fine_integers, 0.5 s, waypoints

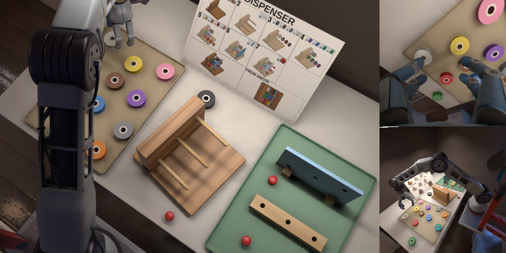R 869 340 129, -13 7 -99, -56 -83 2, 66, tips 18 -41 146, 18 41 147, -18 41 147, -18 -41 146. Base. Camera 414 -245 1124, 30 22 -93, 57 -82 -1
86894,34006,12901,-29676,9098,2288,6562,1849,-4101,14640,1842,4062,14693,-1842,4091,14677,-1842,-4057,14639,0,0,0

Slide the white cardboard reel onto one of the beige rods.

88063,40408,7493,-30225,6369,2529,6631,1849,-4194,14642,1842,4095,14695,-1842,4126,14679,-1842,-4082,14638,2,4,0
